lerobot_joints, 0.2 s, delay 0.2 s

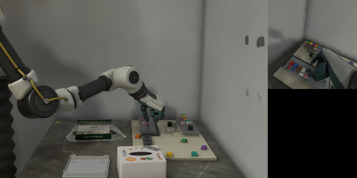R joints 20 16 85 7 -61 47, 582 -350 48, 25 29 -92, 77 -64 0, 10, tips 17 29 124, 15 64 126, 6 43 74, -10 40 66, -21 39 59. Torso joints 345. Camera -384 -1154 411, 72 67 -19, 68 -73 1
{"j1.pos": 20.3, "j2.pos": 15.9, "j3.pos": 84.7, "j4.pos": 6.6, "j5.pos": -61.3, "j6.pos": 47.4, "grip.pos": 10, "thumb_x.pos": 17.4, "thumb_y.pos": 29.2, "thumb_z.pos": 124.0, "index_x.pos": 15.0, "index_y.pos": 64.4, "index_z.pos": 125.7, "middle_x.pos": 6.5, "middle_y.pos": 43.4, "middle_z.pos": 74.0, "ring_x.pos": -10.1, "ring_y.pos": 40.4, "ring_z.pos": 65.7, "little_x.pos": -21.2, "little_y.pos": 39.2, "little_z.pos": 59.1, "t1.pos": 345.3}

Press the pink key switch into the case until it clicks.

{"j1.pos": 20.3, "j2.pos": 15.4, "j3.pos": 83.7, "j4.pos": 5.9, "j5.pos": -60.7, "j6.pos": 47.2, "grip.pos": 11, "thumb_x.pos": 13.7, "thumb_y.pos": 28.2, "thumb_z.pos": 124.9, "index_x.pos": 14.7, "index_y.pos": 64.5, "index_z.pos": 125.7, "middle_x.pos": 6.4, "middle_y.pos": 43.2, "middle_z.pos": 73.9, "ring_x.pos": -10.1, "ring_y.pos": 40.8, "ring_z.pos": 65.7, "little_x.pos": -21.7, "little_y.pos": 39.1, "little_z.pos": 58.4, "t1.pos": 344.7}
